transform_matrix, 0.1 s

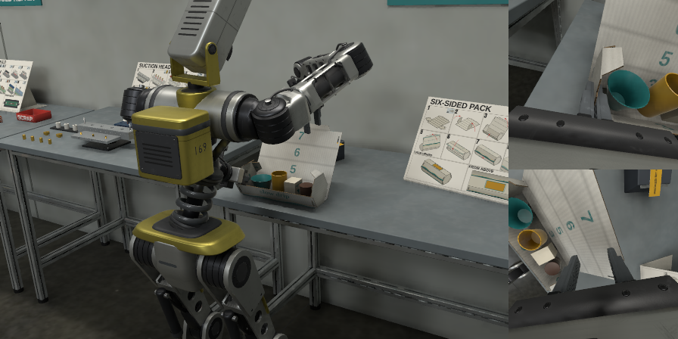R 542 -56 1026, 29 8 -95, 95 -17 28, 46. L 410 137 856, 88 1 -47, 1 -100 0, 1. Base. Camera -1103 -960 1545, 77 54 -33, 55 -83 -6
right matrix: 0.145 0.945 0.293 0.542 0.982 -0.174 0.076 -0.056 0.123 0.277 -0.953 1.026; gripper: 0.046
left matrix: 0.469 0.006 0.883 0.410 -0.001 -1.000 0.007 0.137 0.883 -0.005 -0.469 0.856; gripper: 0.001
base: 0.000 0.000 0.000

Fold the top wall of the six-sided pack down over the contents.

right matrix: 0.019 0.973 0.228 0.565 1.000 -0.024 0.017 -0.048 0.022 0.228 -0.973 1.032
left matrix: 0.471 0.006 0.882 0.410 -0.002 -1.000 0.007 0.137 0.882 -0.005 -0.471 0.855; gripper: 0.000
